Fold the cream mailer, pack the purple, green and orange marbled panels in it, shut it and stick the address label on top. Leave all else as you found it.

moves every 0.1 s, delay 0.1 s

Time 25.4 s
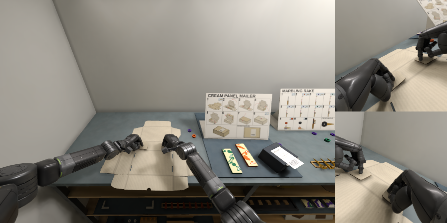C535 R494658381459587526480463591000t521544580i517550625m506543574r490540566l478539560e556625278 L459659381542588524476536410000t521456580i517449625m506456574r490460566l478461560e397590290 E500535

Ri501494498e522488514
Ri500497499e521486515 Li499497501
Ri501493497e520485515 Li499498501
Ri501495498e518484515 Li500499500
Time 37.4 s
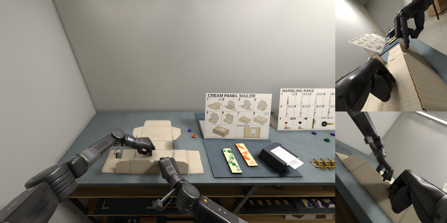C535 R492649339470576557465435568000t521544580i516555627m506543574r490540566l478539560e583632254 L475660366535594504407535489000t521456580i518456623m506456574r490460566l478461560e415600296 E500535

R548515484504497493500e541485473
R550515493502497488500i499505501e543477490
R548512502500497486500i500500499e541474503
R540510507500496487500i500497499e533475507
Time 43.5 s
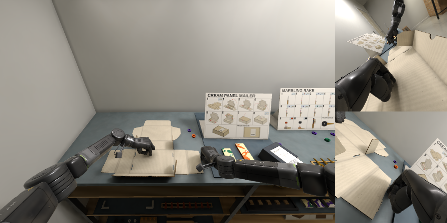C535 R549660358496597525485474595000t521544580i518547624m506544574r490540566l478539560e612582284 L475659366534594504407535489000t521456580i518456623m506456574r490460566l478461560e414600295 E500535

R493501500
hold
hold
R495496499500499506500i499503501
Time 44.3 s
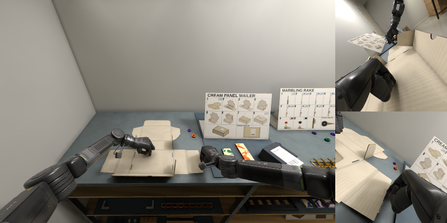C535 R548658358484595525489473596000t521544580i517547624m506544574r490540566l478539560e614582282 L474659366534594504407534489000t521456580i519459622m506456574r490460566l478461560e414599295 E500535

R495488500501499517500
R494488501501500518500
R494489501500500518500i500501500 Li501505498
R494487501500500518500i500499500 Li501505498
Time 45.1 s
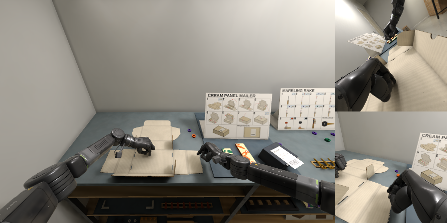C535 R542648358444579526501469595000t521544580i517548625m506544574r490540566l478539560e619589271 L475659366534594504407534489000t521456580i519460621m506456574r490460566l478461560e414599296 E500535

Li501504498
hold
Li501504499
Li500503498
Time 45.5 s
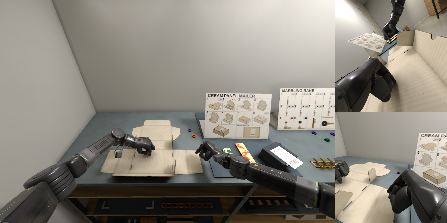C535 R540646358440575526503469595000t521544580i517548625m506544574r490540566l478539560e619591270 L475659366534594504407534489000t521456580i519460621m506456574r490460566l478461560e414599296 E500535

Li500504498
Li499501499
R499500501 Li499500500
Li498499500
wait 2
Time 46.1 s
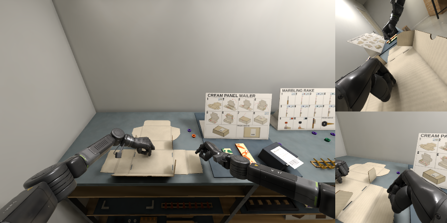C535 R540646358440575526503469595000t521544580i517548625m506544574r490540566l478539560e619591270 L474659366534594504407534489000t521456580i518459622m506456574r490460566l478461560e414599296 E500535

R504500501500500492500e502484508 Li498500500
R510499501500500485500e503472515
R515498502500500480500e504467516
R514501501499500479500
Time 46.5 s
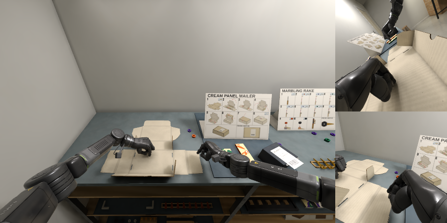C535 R543646359450582527499469595000t521544580i517548625m506544574r490540566l478539560e620586273 L474660366534594504407534489000t521456580i518459622m506456574r490460566l478461560e414599296 E500535

R512503501499500479500
R509506501499500479500
R506511501499500479500 Li498499500
R504515501500500480500
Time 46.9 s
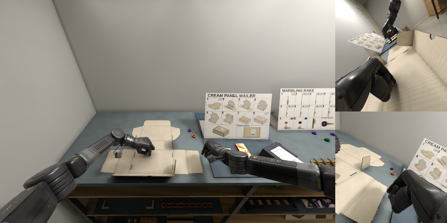C535 R549648359474593526491471595000t521544580i517548625m506544574r490540566l478539560e619577278 L474659366534594504407534489000t521456580i518459622m506456574r490460566l478461560e414599296 E500535

R501518500500500483500
R500520500500500487500e487504513
R498522501499500492500
R498522501 Li498500500
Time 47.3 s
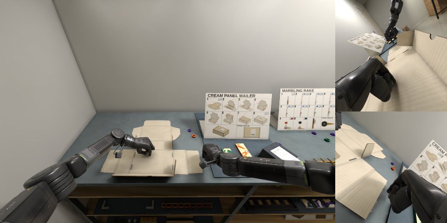C535 R551656358495596526485474595000t521544580i517548625m506544574r490540566l478539560e615578283 L474660366534594504407534489000t521456580i518458622m506456574r490460566l478461560e414600296 E500535

R495516500
R493506500
R491503500
R491503500
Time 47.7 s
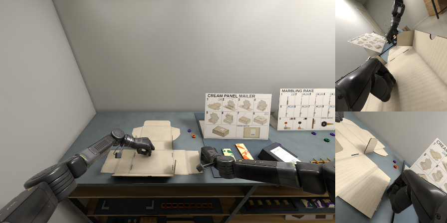C535 R549660359496597526485474595000t521544580i517548625m506544574r490540566l478539560e612581285 L474660366534594504407534489000t521456580i518458622m506456574r490460566l478461560e414600296 E500535

R493503500
hold
hold
Ri500499500
hold
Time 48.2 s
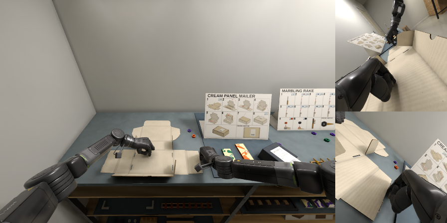C535 R548660359496597526485474595000t521544580i517548625m506544574r490540566l478539560e611582286 L474660366534594504407534489000t521456580i518459622m506456574r490460566l478461560e414600296 E500535

R496503500
R494503500
hold
hold
R495503500
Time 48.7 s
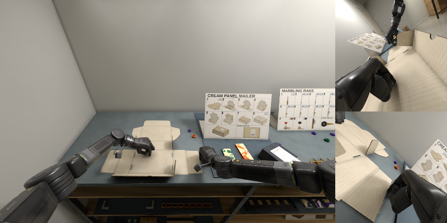C535 R547660359496597526485474595000t521544580i517548624m506544574r490540566l478539560e611582286 L474660366534594504407534489000t521456580i518459622m506456574r490460566l478461560e414600296 E500535

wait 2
R496499499500499505500
R496495499500499510500
R497491500500499513500
R496488500500499514500
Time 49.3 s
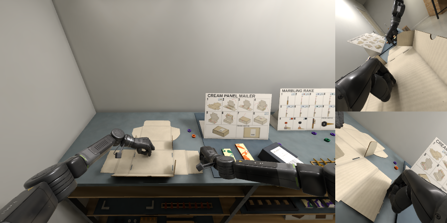C535 R547660359489596526487473595000t521544580i517548625m506544574r490540566l478539560e612582284 L474660366534594504407534489000t521456580i518459622m506456574r490460566l478461560e414599296 E500535

R495487500500499515500i500499500
R494487500500499517500 Li498498500
R492488500500499519500
R490488499500499520500e507509486
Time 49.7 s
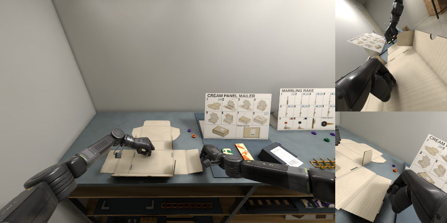C535 R547655359471592526493470595000t521544580i517547624m506544574r490540566l478539560e616583279 L474660366534594504407534489000t521456580i518459621m506456574r490460566l478461560e414599296 E500535

R488487499500499520500i500501500 Li498498501
R487486500500500519500 Li498498502
R483486500500499517500 L497513497i498498501
R482488500500499515500 Li499499501
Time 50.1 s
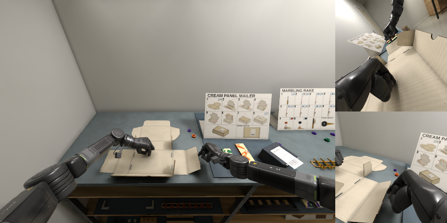C535 R544650359449582527500469595000t521544580i518546624m506544574r490540566l478539560e619586274 L474660366533594504406534489000t521456580i519461621m506456574r490460566l478461560e414599296 E500535

R485492500i500501500
hold
Li498498501
hold
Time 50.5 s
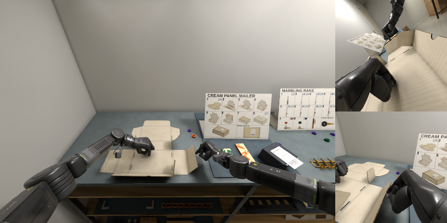C535 R540646359441576527503469595000t521544580i518545624m506544574r490540566l478539560e619589272 L474660366533594504407534489000t521456580i519461621m506456574r490460566l478461560e414599296 E500535

hold
R501497499i500502501
R508494499 Li498498500
R516499500500500501500 Li498497501
R521508501i499502501 Li497495501
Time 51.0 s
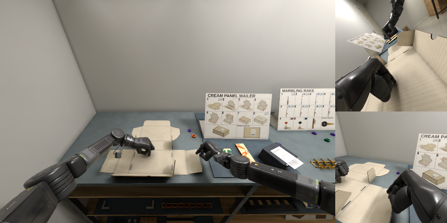C535 R542646358441576526503469595000t521544580i518547624m506544574r490540566l478539560e620589271 L474660366534594504407534489000t521456580i519460621m506456574r490460566l478461560e414599296 E500535

R523517501i500501500 Li497495502
R522517501
R513520501
R503522500i499502501 Li497496502
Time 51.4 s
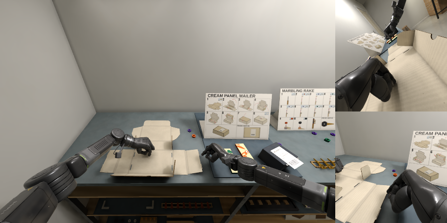C535 R550650359440575526503469595000t521544580i518546624m506544574r490540566l478539560e621592266 L474660366533594504407534489000t521456580i519460621m506456574r490460566l478461560e414599296 E500535

R497524501i499502501 Li498496501
R495521501
R486514502
R476506501500500501500 Li497496502
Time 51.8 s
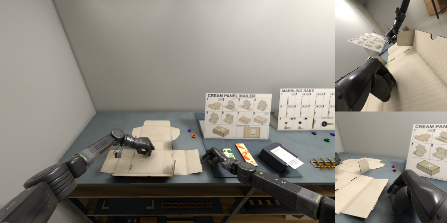C535 R551659359440575526503469595000t521544580i517547624m506544574r490540566l478539560e618599264 L474660366533594504406534489000t521456580i519459621m506456574r490460566l478461560e414599296 E500535

R469500501
R468500501500500502500
R467500501e488507512 Li498498501
R469499501500500502500 Li499499501
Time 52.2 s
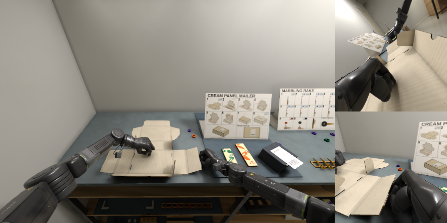C535 R541660359439574526503469595000t521544580i517547624m506544574r490540566l478539560e614603266 L474660366533594504406534489000t521456580i519460621m506456574r490460566l478461560e414599296 E500535

R475489502i500502501
R481479502 Li499499501
R485473501
R484473501
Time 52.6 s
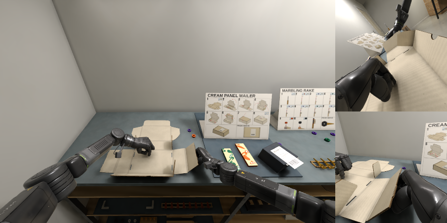C535 R531657359437573526504469595000t521544580i517548625m506544574r490540566l478539560e611603271 L474659366533594504407534489000t521456580i519461621m506456574r490460566l478461560e414599296 E500535

R481476501
R478478501 Li498497501
R475480501e493489517
R472483501i499500500 Li498496501
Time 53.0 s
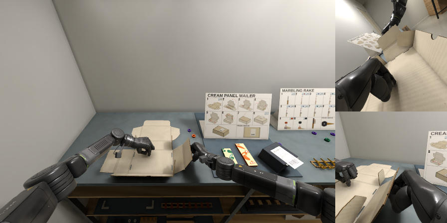C535 R525647359437573527504469595000t521544580i517549625m506544574r490540566l478539560e611597276 L474659366533594504406534489000t521456580i519461621m506456574r490460566l478461560e414599296 E500535

R471486501
R472489501
R481493501i500499500
hold
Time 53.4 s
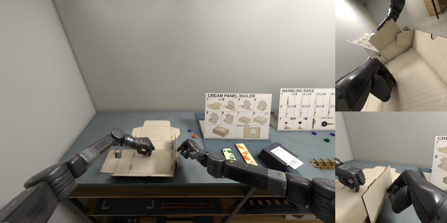C535 R514642359437573526504469595000t521544580i517549625m506544574r490540566l478539560e607595282 L474660366534594504407534489000t521456580i519460620m506456574r490460566l478461560e414599296 E500535

hold
Li498498501
Li499499501
Ri500499500
R502500500 Li499500500
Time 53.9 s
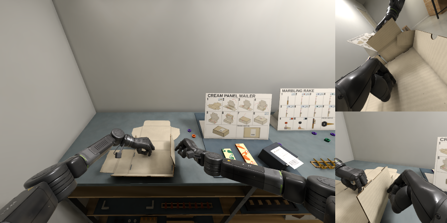C535 R512641359437573526504469595000t521544580i517548625m506544574r490540566l478539560e606596283 L474660366534594504407534489000t521456580i519460620m506456574r490460566l478461560e414599296 E500535

R518501500 Li500501500
R536500500500500499500
R548495500500500496500e529476484 Li500502500
R548486500500500493500e529465488
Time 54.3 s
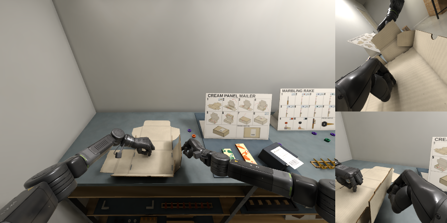C535 R521641359438574527504469595000t521544580i517547624m506544574r490540566l478539560e610594280 L475660366534594504407534489000t521456580i519461620m506456574r490460566l478461560e414599296 E500535

R542474501500500489500e525454495
R530466501499500486500 Li500501499
R514461501499499483500
R499462501499497481500 Li500500499
